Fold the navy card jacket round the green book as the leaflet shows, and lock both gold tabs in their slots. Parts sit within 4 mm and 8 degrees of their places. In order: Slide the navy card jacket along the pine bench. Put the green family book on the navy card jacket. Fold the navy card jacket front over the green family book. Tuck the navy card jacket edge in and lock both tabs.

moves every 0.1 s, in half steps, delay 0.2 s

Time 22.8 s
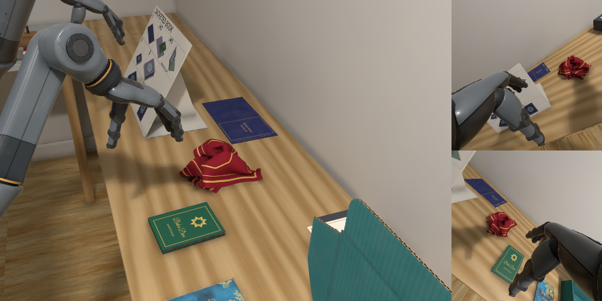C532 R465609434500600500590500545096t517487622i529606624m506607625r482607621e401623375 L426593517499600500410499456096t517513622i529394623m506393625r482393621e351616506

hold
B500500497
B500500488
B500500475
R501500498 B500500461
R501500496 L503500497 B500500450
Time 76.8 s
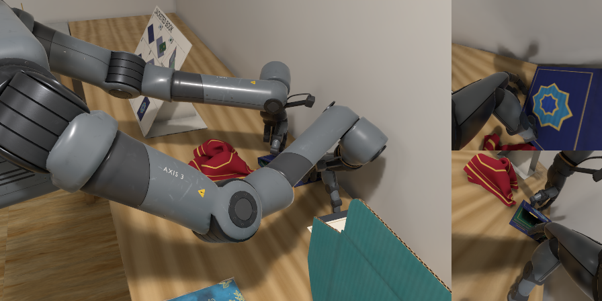C532 R563661457503600495472505596096t517478617i530616618m506618620r481616616e504611380 L539663501492592462481461410031t517487610i527424611m506456575r487459567e447601485

R502486496 L499506497515500496500
L499504497514500498500i500499500
R498496504 L499504497514500498500
R496496509 L499506497515500496500
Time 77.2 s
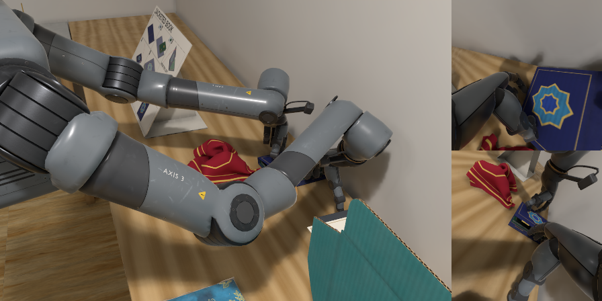C532 R563658456503600495472505596096t517478617i530615618m506616619r481616616e505610378 L539664500494596472480472406033t517488610i527420611m506456575r487459567e446604485

R492498516 L499504497512500497500
R491502518 L499504497510500498500t500500499
R495502511 L499502497507500499500
R497504505
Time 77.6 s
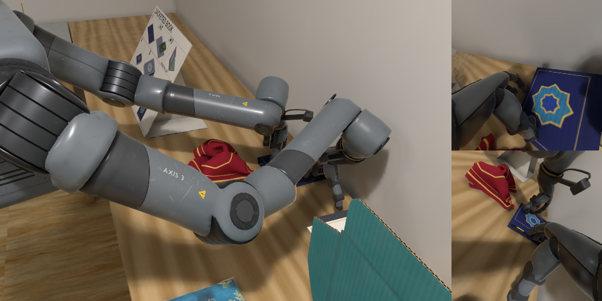C532 R562657458503600495472505596096t517478617i530615618m506616619r481616616e505610380 L539665500496599483480483404033t518488610i527420611m506456575r487459567e444606484

R499502502 Lt499500500
Lt499500501
hold
hold
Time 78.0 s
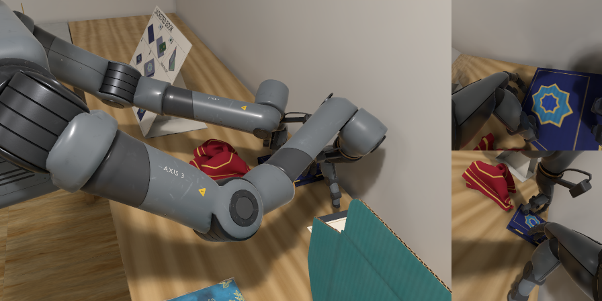C532 R562658459503600495472505596096t517478617i530615618m506616619r481616616e505610380 L539665500497599486480485403033t518488609i527420611m506456575r487459567e444606484

R499510502 L498502499
R498518504500498500500 L499502497503498499500
R499520502 L499502497
R501518498
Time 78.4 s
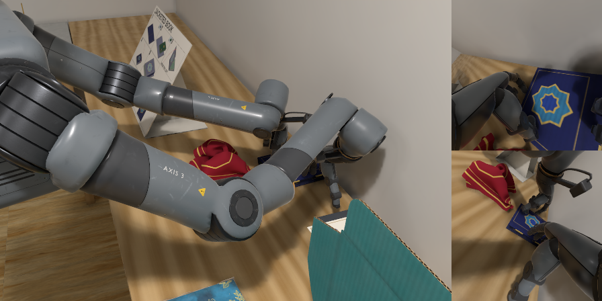C532 R562658459503600495472505596096t517478617i530615618m506616619r481616616e504610380 L539665500497599485480485403033t517487610i527420611m506456575r487459567e444606484

R502520496
R503522495 Li500501501
R504520491m500500501 L502502501497500501500
R505518489m500499502 L502500501495500502500
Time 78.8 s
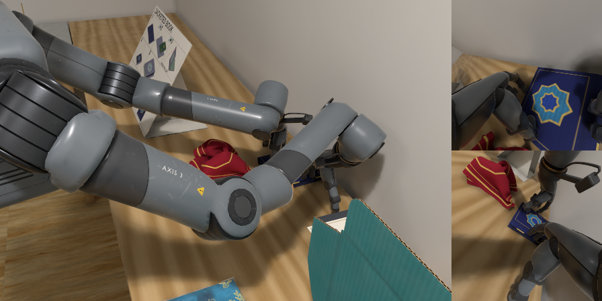C532 R562661460503600497471504596096t517478617i530615618m506616618r481616616e504610381 L539665500497599487481486403033t517487610i527419611m506456575r487459567e444607484

R503520493i500498501 L502500501495500502500
R499522497i500497502
R498520499i499495503 L503500499496500500500
Rm500500499 L504500495i500502499
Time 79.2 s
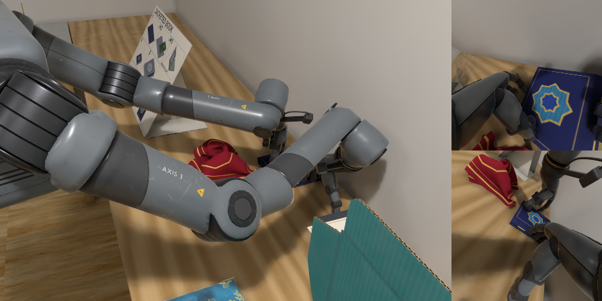C532 R563663458502600498471503596096t517478617i530618616m506616620r481616616e504611381 L539665499496599484481483403033t517487610i527419612m506456575r487459567e444606484

R499516502i500497501 L506502492
L507502490
Ri500501499m500500501 L508500488500502500500
L509502486
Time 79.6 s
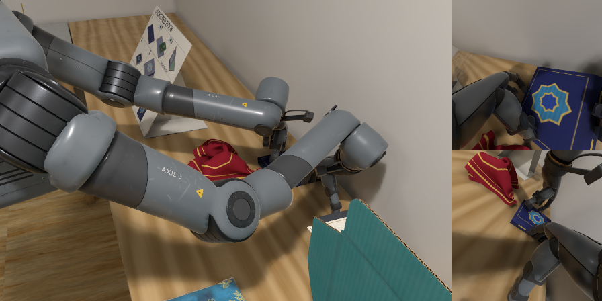C532 R562664458502600498471503596096t517478617i530613620m506616618r481616616e504611381 L539664499496598482482482403034t517487610i527418612m506456575r487459567e445606483

Ri500503499m500501502 L511502487i499505500
L511502487i499506500
Ri500505498 Li499507500
hold
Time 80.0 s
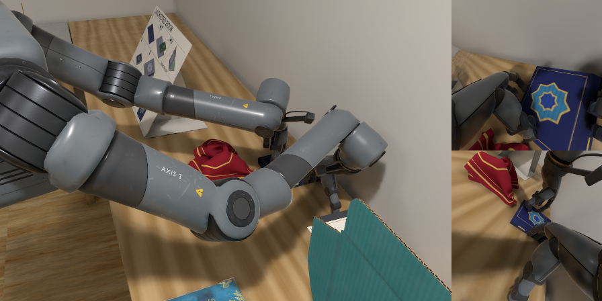C532 R562664458503600498471503596096t517478617i530611620m506615619r481616616e504611381 L539664498496598482482482403035t517487610i527417612m506456575r487459567e446605482

Ri501506497m500502501 Li499508499
Ri501507497 Li499508499
Ri501507497
Ri501507497 Li499509499
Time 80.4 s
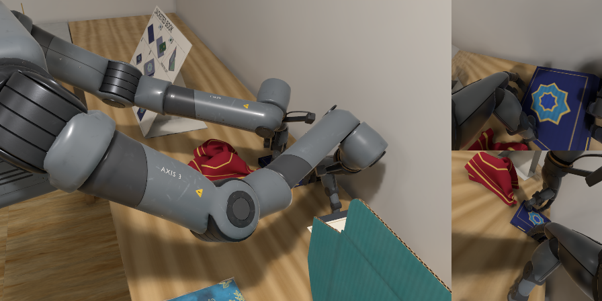C532 R562663458503600498471503596096t517478617i530611620m506615619r481616616e504611381 L539664498496598482482482403034t517487610i527417612m506456575r487459567e446605482

Ri501507496
Ri501508496 Li499510499
L507502490
R497512501i501508496 L505502494i499510499
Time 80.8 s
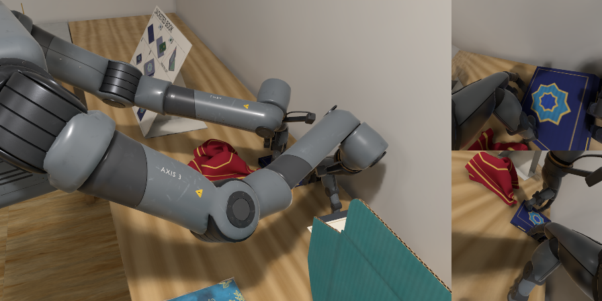C532 R563663458503600498471503596096t517478617i530612619m506616619r481616616e504611381 L539664498496598483482482403034t517487610i527418612m506456575r487459567e446605482

R497510501i501509496 L503502499497504501500
R500506500 L500502504496504500500
R500502500i501508496m500499502 L499502506i499509498
R500504500 L498500504
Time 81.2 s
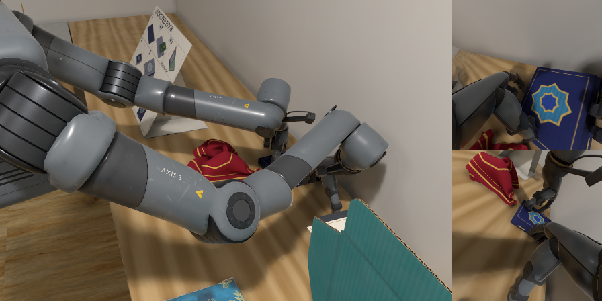C532 R563663458503600498471503596096t517478617i530614619m506617619r481616616e504611380 L539664498496598482482482403033t517487610i527420612m506456575r487459567e446605483

R500508500m500497502 L500500500i499505499
R500512500m500496501 Li500503499
R499516502m500495501 L503500495i500502500
R498516504i501505498 L504500491
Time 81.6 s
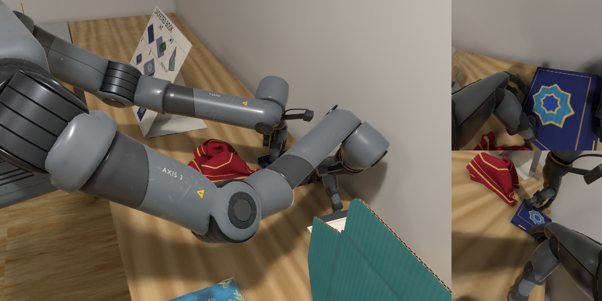C532 R563663457503600497471504596096t517478617i530616617m506619620r481616616e504611380 L539664499496598481481480404031t517487610i527424611m506456575r487459567e445606484

R498514504m500494502 L508502488i500502500
R497514505i501505497m500494502 L508502488i500502499
L509502486
Rm500494502 L509502486i500503499
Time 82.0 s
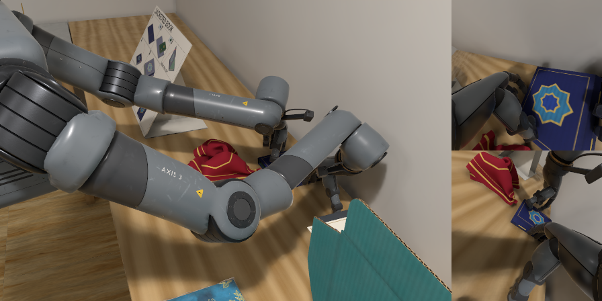C532 R563664458503600498471503596096t517478617i530615619m506618619r481616616e504611380 L539664499496598481481480404032t517487610i527422612m506456575r487459567e445606483

Rm500495503 L509500486500502500500
Ri501508496m500495503
hold
Ri501509496 Li499506500
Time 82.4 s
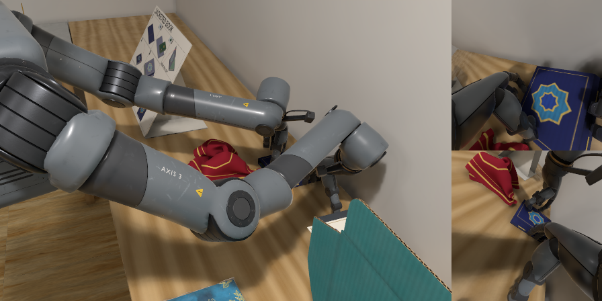C532 R563664458503600498471503596096t517478617i530613619m506616619r481616616e504611381 L539664498496598481482481404034t517487610i527418611m506456575r487459567e446605482

Li499507500
Ri501510496
hold
Ri501508496 Li499508499
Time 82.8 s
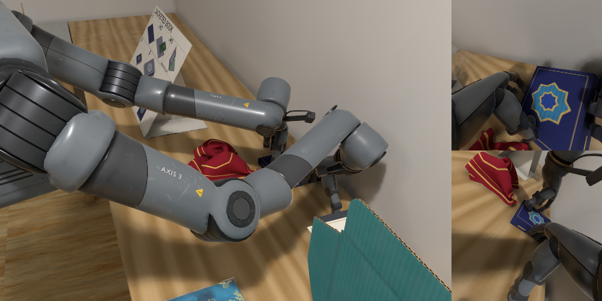C532 R563663458503600498471503596096t517478617i530614619m506616619r481616616e504611381 L539664497496598481482481403034t517487610i527418612m506456575r487459567e446605482

Ri501506496
Ri501505496 Li499508499
R497514501492502503500i500504497 L509502491501504498500
R497514501489504513500 L508504488505502498500i499509499
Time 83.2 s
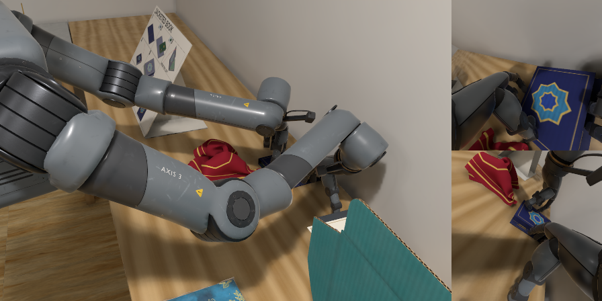C532 R563663458503600498471502596096t517478617i530617617m506615620r481616616e504611381 L539664498496598481482481403034t517488610i527418612m506456575r487459567e446605482

R495512502488508516500i500504498 L508504488507502499500
R493514501489512514500i500504498m500497502 L508506488t501500500i499509498
R490514502490516511500 L507508490
R487512500492518507500m500498502 L507510490i499510497
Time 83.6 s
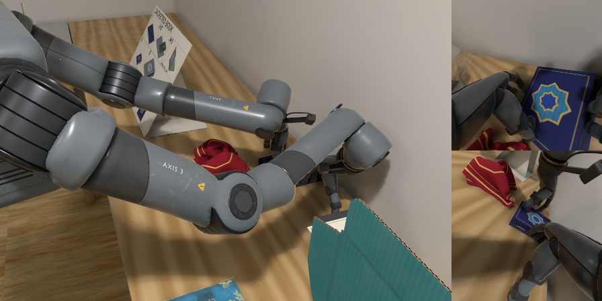C532 R562663458496600496474503596096t517478617i530615618m506615620r481616616e505609383 L539664497496599484483484403034t517488610i527418612m506456575r487459567e446606482

R486512502493518505500 L507512490
R485512504495518502500
R484512506496518500500i501508496 L507512490i499511498
R484510506495518502500 L507514490t501500501
